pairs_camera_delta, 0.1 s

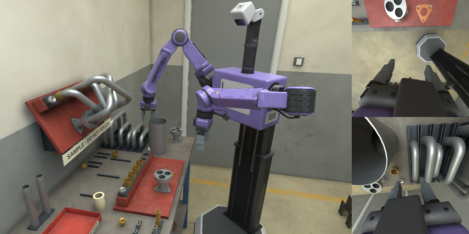R -174 8 1484, -6 87 49, -100 -8 3, 50. L 119 113 1022, -2 93 37, 38 -33 86, 81. Base. Camera 1523, 2 -93 -36

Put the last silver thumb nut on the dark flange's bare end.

R: position x=+29 y=+33 z=+55 rotation rx=-4.1 ry=-9.5 rz=-6.3 | L: position x=+0 y=+0 z=+0 rotation rx=-0.1 ry=+0.0 rz=+0.0
